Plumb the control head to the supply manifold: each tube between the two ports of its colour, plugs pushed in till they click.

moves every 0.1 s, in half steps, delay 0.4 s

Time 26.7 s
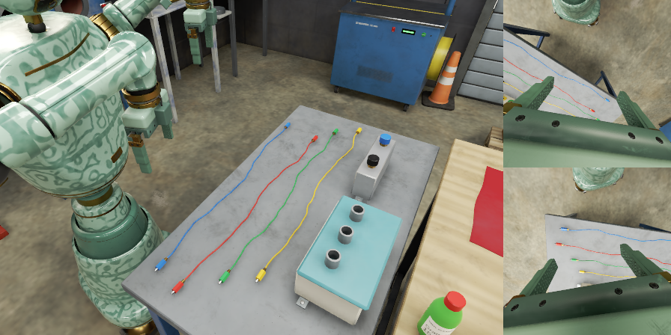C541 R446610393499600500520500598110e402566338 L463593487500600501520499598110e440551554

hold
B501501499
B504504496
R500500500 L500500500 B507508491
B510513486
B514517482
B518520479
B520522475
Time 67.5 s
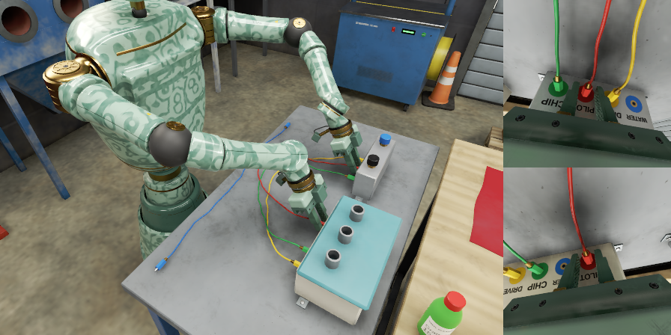C541 R544674392542586472555500584026e456599389 L580673448541587472555501584027e535591524

R451444509500514500500 L466448532500486500500
R429446504500526500500 L461452544500472500500
R414464491500532500500 L459466553500464500500
R407484478500534502500 L459480561500462500500
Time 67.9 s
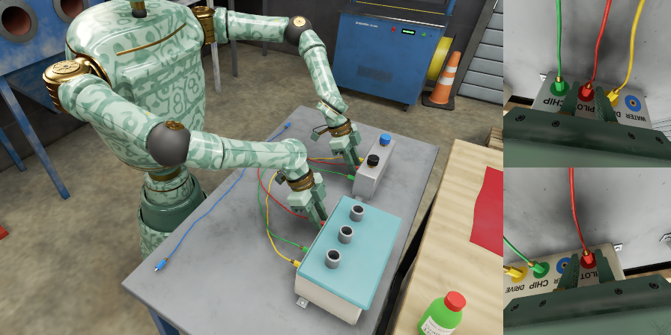C541 R543673393542587472555501584027e455597387 L579673449541587472555501583027e535590526

R403496473500536502500e460482460 L459492565502462500500
R401500471500536502500e458490460 L460498567502462500500
R401502471500536500500 L458502567500462502500
R401504469500536500500 L458504569500462502500
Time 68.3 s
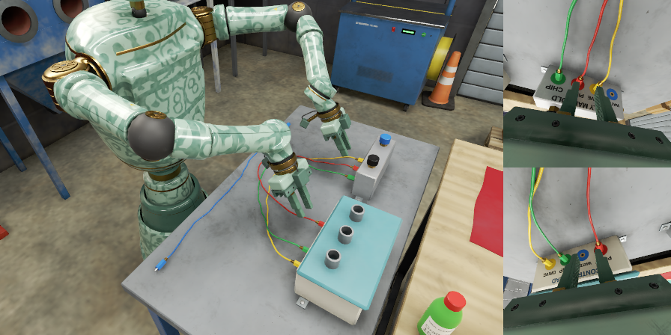C541 R529662394538586466567500574027e450587379 L571662458546587479540501592027e535582533

R401504469500536502500 L458504569502462500500
R401504471500536502500 L458504567502462500500
R401506471500536500500 L458506567500462500500
R401508471500536500500 L458508567500462500500
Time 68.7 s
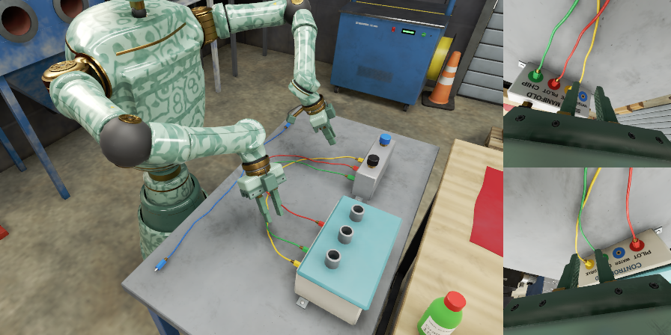C541 R508661388528586458584500555027e441583371 L562661472549587493513501599027e535579540

R399508472500536502500 L456508570500462500500
R401510471500536502500 L456510568502462502500
R401510471500536502500 L456510568502462502500
R402510473498536500500 L456510568500462500500
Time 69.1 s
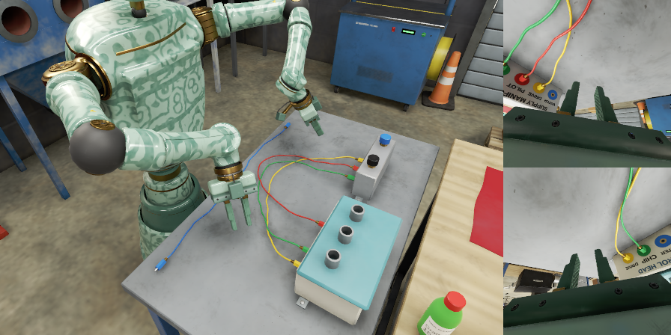C541 R487662382516586452595499531027e431582364 L553662486550587507486501599027e534578546

R402510473498536500500 L458510567500462500500
R402510475500534502500 L458510565502464502500
R413508477500530502500 L460510556502468500500
R430508481500526500500 L468508546500472500500
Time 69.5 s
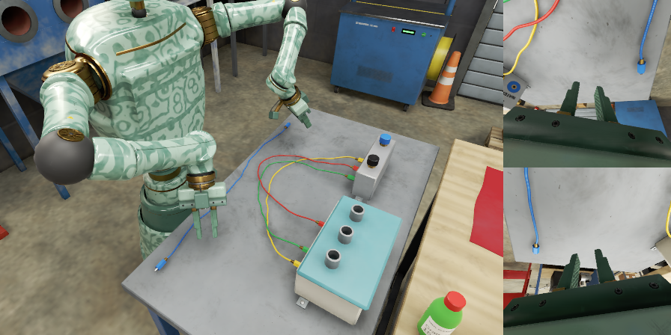C541 R468664377505587450600499509027e419582358 L545663499546587519462500592027e533579551

R447506485500520500500 L477504536500480500500
R465502492500512502500 L485502524500488500500
R483500496498506502500 L491502512502494502500
hold
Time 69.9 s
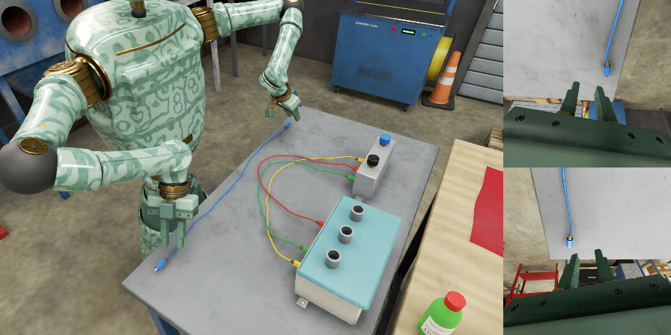C541 R446666371491587451598500481027e405583355 L535666515539586532436501577027e531582558

R500500500500500500500 L500500500500500500500
hold
hold
R500514500500510500500 L500512500500492500500
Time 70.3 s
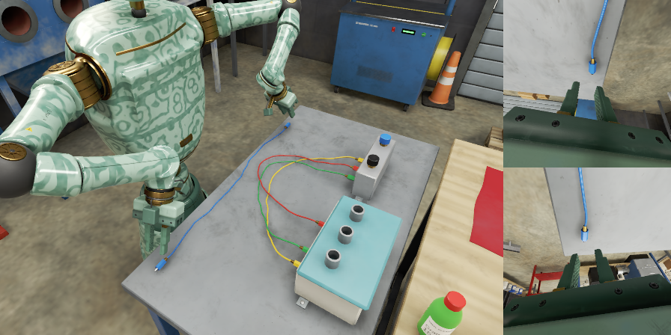C541 R437667369486586452596500471027e398584354 L532667520535587536428500569027e530583561

R502528498500520500500 L498528500500484500500
R502542498500526500500 L498542502500478500500
R500548500502530500500 L497548503500474500500
R500544500502526500500 L497544503500480500500
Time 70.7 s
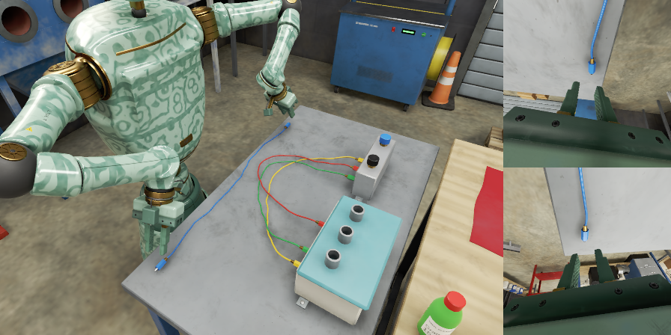C541 R437667369486586452596500471027e398584354 L532667520535587536428500569027e530583561

R500534500500516500500 L498534500498488500500
R498524500500508498500 L498524500498494500500
R498516500 L498514500
R500508500 L500506500
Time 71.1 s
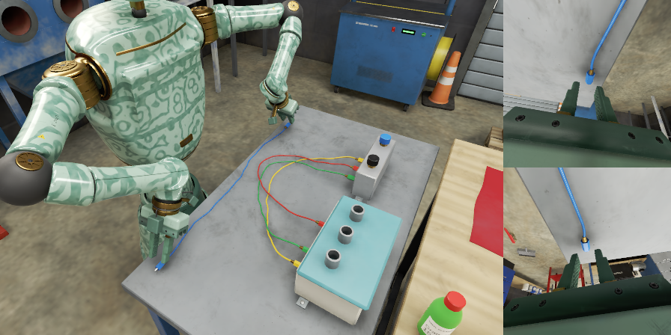C541 R437675369477586456589500454027e402590354 L531675521529586541418500557027e532589557

hold
hold
R500508500502498500473 L500506500500500500473
hold
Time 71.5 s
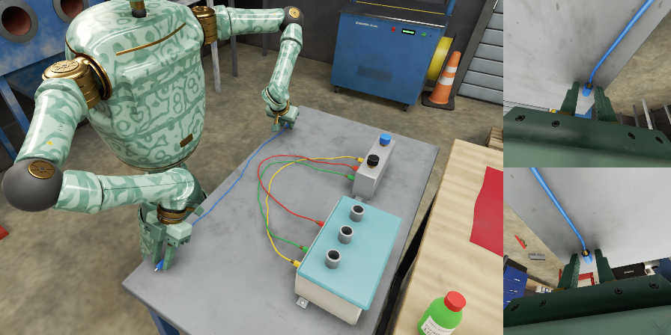C541 R437680368473587457584500446027e404594355 L531680521526587543415500552027e532592556

R505508497500500498500
hold
R512498497500496498500 L509496494498504500500
R525480500502490498500 L516480488498510500500
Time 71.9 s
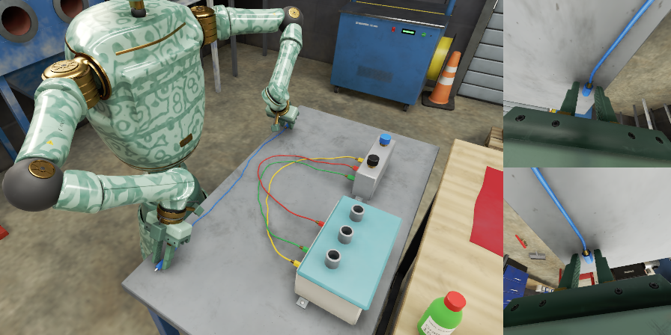C541 R437680369473586458585501447014e404594355 L531680521526586543415500552017e532592555

R539462508500482498500 L523462482498520500500
R550452513500472500500 L528456477500530500500
R561456515500464500500 L537460473500536500500
R571468516500462500500 L543468465500538500500
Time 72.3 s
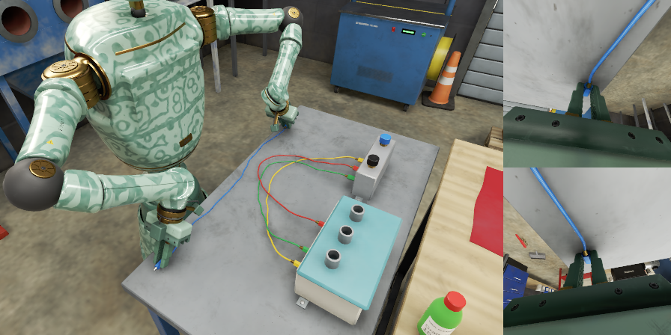C541 R438680369473586457585500447013e405594355 L531680521526586543415500553013e532592555

R576480517498462500500e546492514 L545478463500540498500
R576488519500462500500e547498518 L546486461500540498500
R578494519500462498500 L548490460500538500500
R578496519500462498500 L546494461500538500500
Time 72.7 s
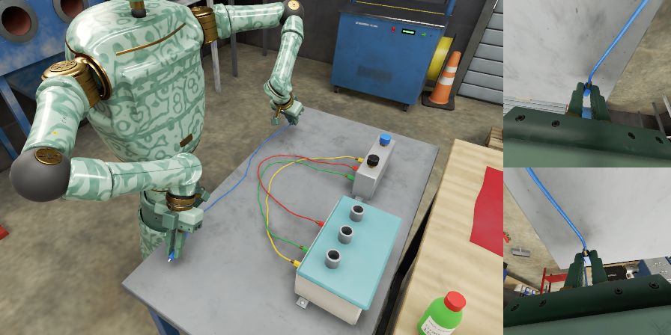C541 R448672371482587454593500465013e411588356 L538672516534587536427500569013e532586556

R579496521500462500500 L548496460500538498500
R579494521500462500500 L546494459500538498500
R579494521500462498500 L546494459500540500500
R577496521500464498500 L546496459498540500500
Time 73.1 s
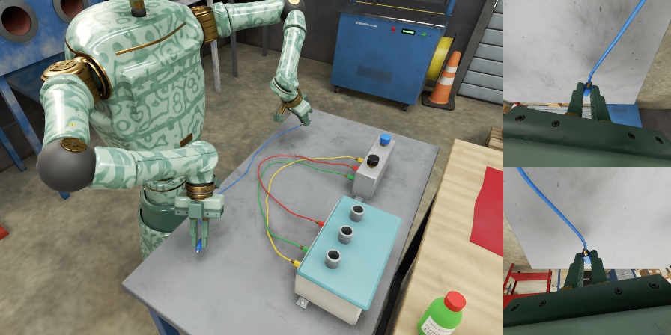C541 R465669374496587450600500492013e421586359 L548669507543587525450500587013e532582554

R577496521500462500500 L546496459498538500500
R577496521500462500500 L544496461500538500500
R577496521502462500500 L544496459500538500500
R577496521502462498500 L544494459498538498500
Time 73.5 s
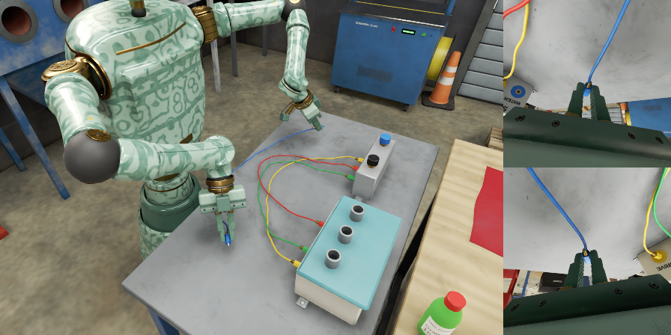C541 R481668378508586450598501517013e430585364 L557668499548587513474500597013e533581553

R577496523500462498500 L544496459498538498500
R577494523500462498500 L544498459500540500500
R577498521500462500500 L542504460500540500500
R578506517500462500500 L542508462500538500500
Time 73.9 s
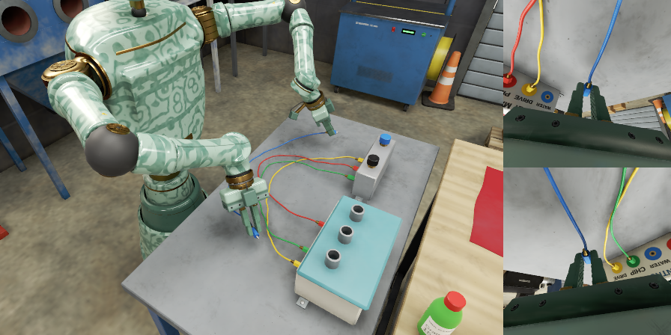C541 R500668383523587456588501547013e437586368 L568667489549587497506499600013e533581552

R567518507500466498500 L537516467500534498500e505524485
R552528496500472498500 L533524472498530498500e505532485
R538528485500482500500 L526526480498520500500e503528485
R529518483 L525516482500508500500
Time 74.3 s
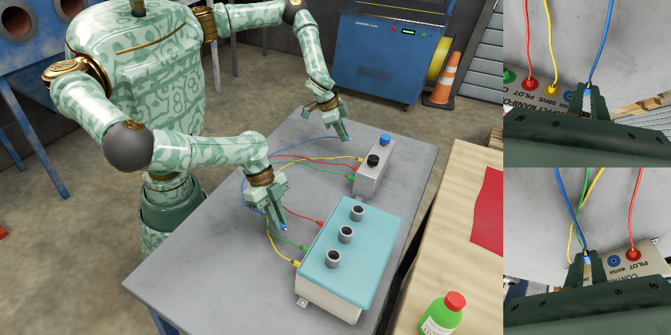C541 R515667387534587463574500568013e443587373 L577667481547587484532500595013e534583549

R517508486 L518506488
R507502494 L507502496
hold
R498498500
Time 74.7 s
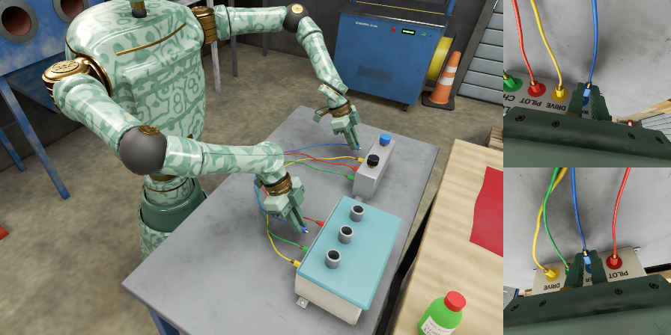C541 R528672388541587471556501583013e447593377 L585672474542587473553500585013e535588545

L500498500
hold
hold
hold
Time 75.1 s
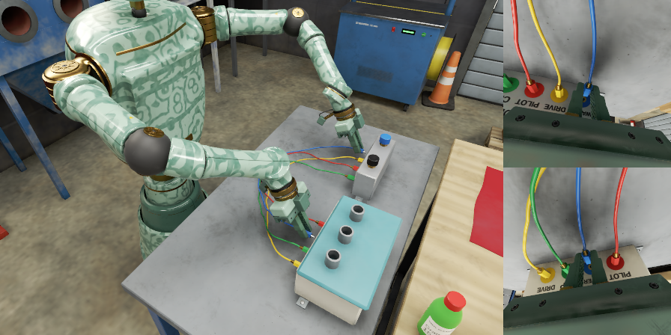C541 R532674386542587472555500584013e448595378 L588673472542587473555500584013e535589543

R509498496 L507498494
R519500492 L514498489
R519500492 L516500488
R515498493 L514498489
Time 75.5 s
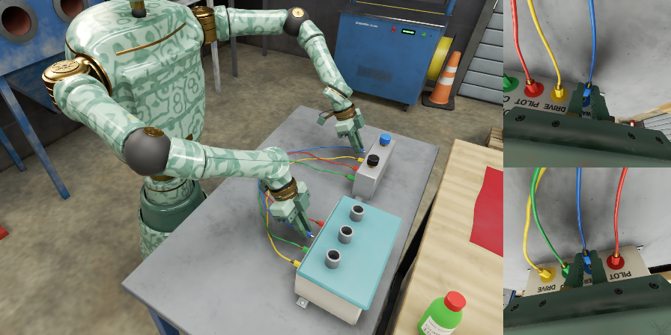C541 R532674385541587472555500584013e448594378 L588673472542587473555500584013e535589542

R514498491 L514498491
R514498489500500498500 L514498491
R518498488 L518498488
R523498484 L521498485
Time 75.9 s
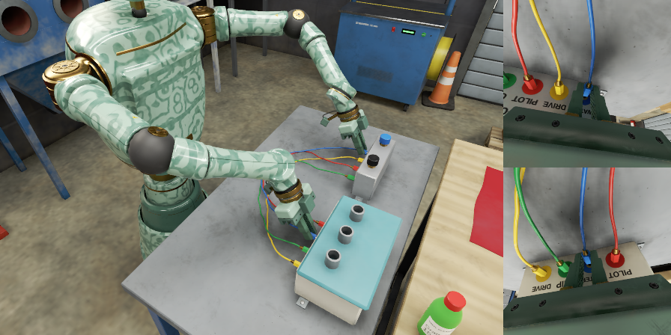C541 R535674384541587472555500583013e449595379 L590673470542587473555500584013e535590540

R527500484 L525500484
R530500481 L528500481
hold
hold
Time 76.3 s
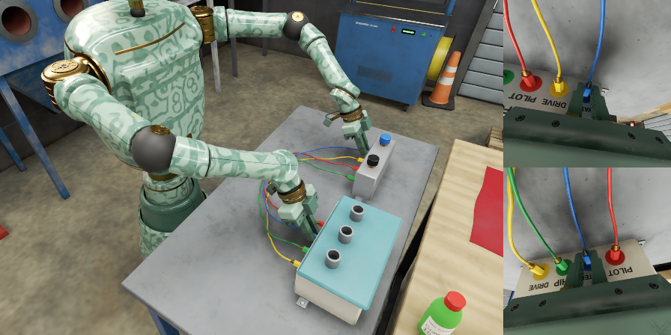C541 R537673383540587473555500583013e451596381 L592673469541587474554500584013e535591536

R513500493 L512498491
R503500497 L503498497
R500500500 L498498500
R497500503 L496498501
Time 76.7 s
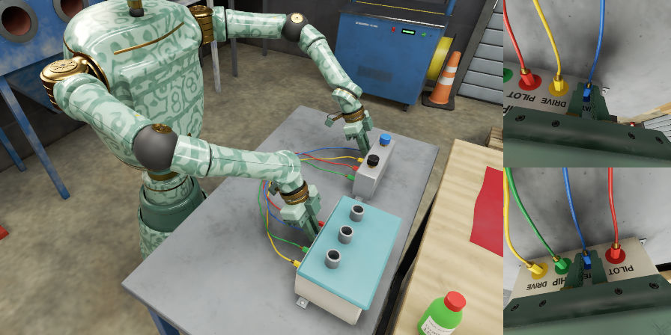C541 R538673382540588473555500583013e452597383 L593673468540588474555500584013e535592534

hold
hold
R496500501500500500514 L498498500500500500514
hold
